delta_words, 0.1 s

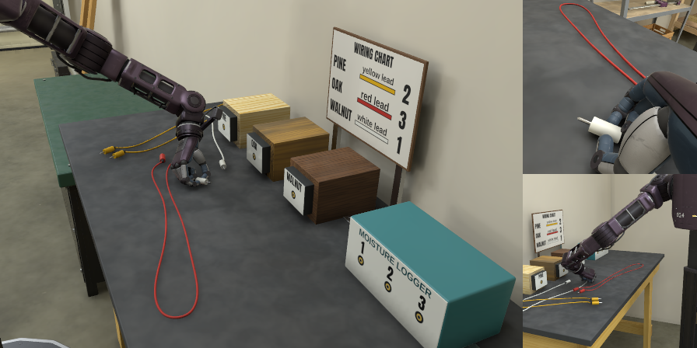R -130 584 1053, 46 83 -31, -55 0 -83, 3, tips 15 27 90, 15 49 91, 6 36 61, -8 34 54, -18 33 49. Base. Camera 586, 1 46 89, 100 -2 0

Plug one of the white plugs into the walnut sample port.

R up 14 tipaway 0 close 3t501513493i503487492m500500497r500500498l501500499
